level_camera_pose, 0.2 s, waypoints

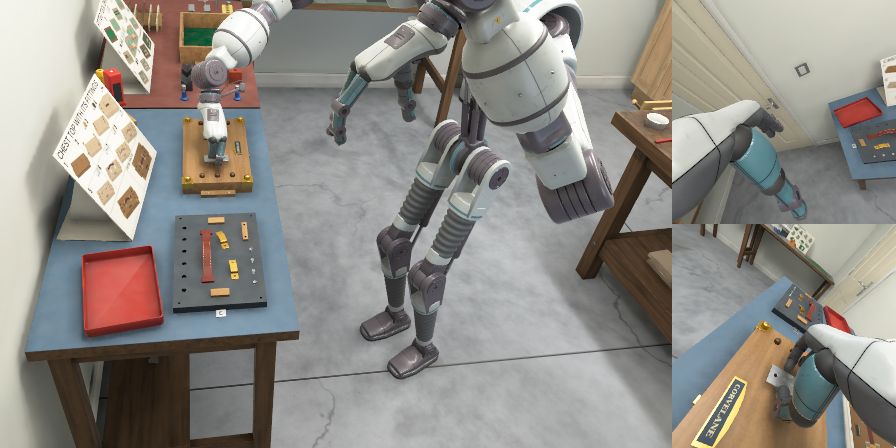R -258 1058 1533, -3 100 -1, 17 -1 -99, 15, tips 25 33 134, 26 80 136, 9 55 79. L 112 491 859, 0 100 0, 86 0 51, 119, tips 21 14 152, 30 -130 154, 6 -130 154. Base. Camera 1906, 6 64 77, 99 -10 0
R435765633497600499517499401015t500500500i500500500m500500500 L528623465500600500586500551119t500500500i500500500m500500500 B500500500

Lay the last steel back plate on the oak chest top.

R436765633496600499516500401000t501512495i502488495
